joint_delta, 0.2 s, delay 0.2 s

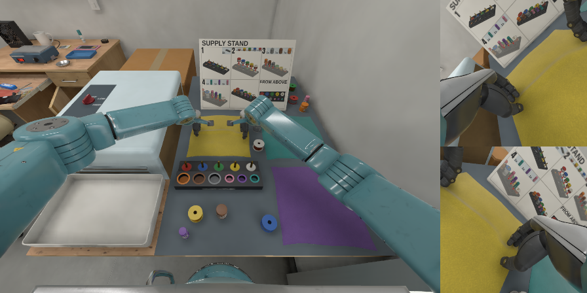R joints 60 11 -53 66 21 -68 43, 646 -100 15, 1 0 -100, 100 0 1, 31, tips 15 18 124, 21 59 126, 4 68 125. L joints 80 18 -92 66 43 -56 65, 646 100 16, 1 0 -100, -100 0 -1, 15, tips 15 -34 125, 21 -64 126, 4 -63 126. Torso joints 310. Base. Head 0 50. Camera 144 0 521, 64 0 -77, 0 -100 0

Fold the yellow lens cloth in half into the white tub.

R500499500497501500499484t499510501i500492499m500494500 L498499499497503500498492t500492500i500500500m500501499 E499500
